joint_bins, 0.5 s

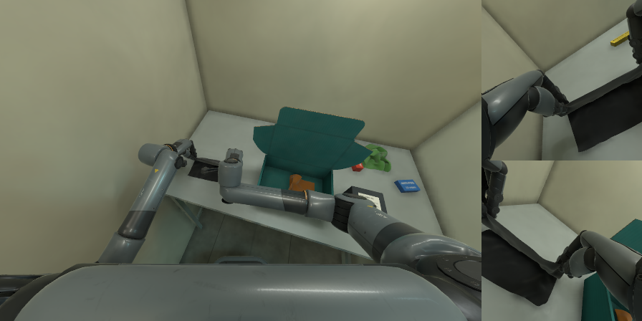R joints 35 23 -73 99 -9 -82 95, 526 42 92, 20 5 -98, 97 -16 19, 0, tips 11 47 122, 23 47 124, 6 55 128, -12 43 118. L joints 0 22 -12 109 23 -56 6, 570 221 95, 15 -14 -98, -96 23 -18, 0, tips 14 -41 125, 24 -51 125, 6 -53 126, -13 -48 121. Torso joints 760. Base. Head 0 54. Camera 123 0 684, 58 0 -81, 0 -100 0

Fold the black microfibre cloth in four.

124 121 119 119 125 127 139 0 128 128 128 128 128 128 128 128 128 128 128 128 115 128 126 128 125 138 124 0 128 128 128 128 128 128 128 128 128 128 128 128 128 128 128 128 128 128
